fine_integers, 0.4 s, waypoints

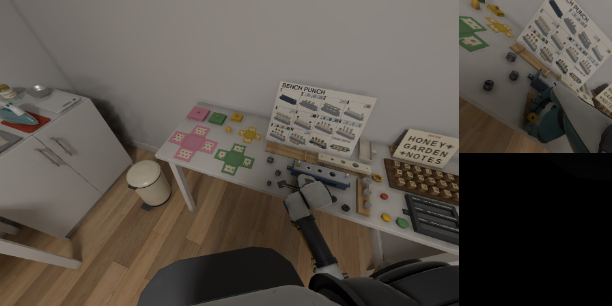R 375 -360 823, 4 -2 -100, 87 -50 4, 25, tips 15 27 124, 24 67 125, 6 66 125, -10 40 66, -22 39 59. Base. Camera 68 -17 1517, 63 -11 -77, -17 -99 0
37541,-35973,82302,26876,15554,345,2461,1464,2725,12421,2398,6741,12516,609,6630,12521,-1024,3999,6611,-2171,3870,5945,0,0,0

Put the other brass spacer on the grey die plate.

37523,-35990,82323,26870,15541,351,1206,1472,3336,12427,2400,5988,12521,609,5821,12533,-1029,3991,6614,-2144,3867,5940,0,-17,1
